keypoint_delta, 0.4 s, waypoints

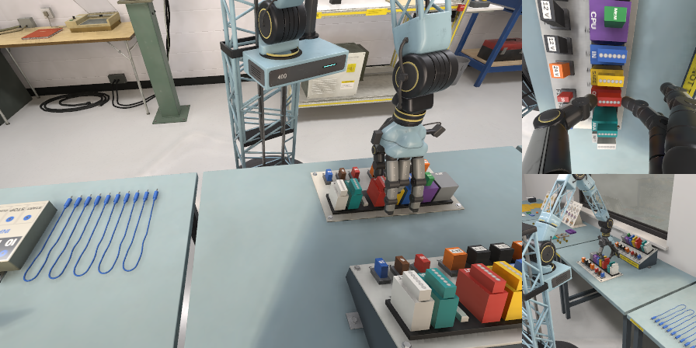R 311 486 495, 1 100 -2, 9 -2 -100, 40, tips 0 -32 175, 30 95 176, 0 31 178, -30 95 177. Camera 585, -2 68 73, 100 3 0

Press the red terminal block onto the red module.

R500440500498501524503500476t500487500i500520488m500512500r500521488
